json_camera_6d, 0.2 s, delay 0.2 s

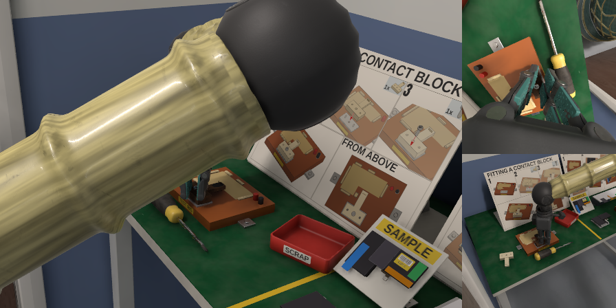R -64 54 1014, -3 91 42, -99 -8 9, 16. Base. Camera 529, 4 -91 -42
{"arm": {"position": [-0.064, 0.054, 1.014], "rotation": [-0.111, 0.414, -0.903, -0.993, -0.077, 0.086], "gripper": 0.016}, "base": [0.000, 0.000, 0.000]}

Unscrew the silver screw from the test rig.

{"arm": {"position": [-0.073, 0.051, 1.019], "rotation": [-0.784, 0.235, -0.575, -0.620, -0.349, 0.703], "gripper": 0.017}, "base": [0.000, 0.000, 0.000]}
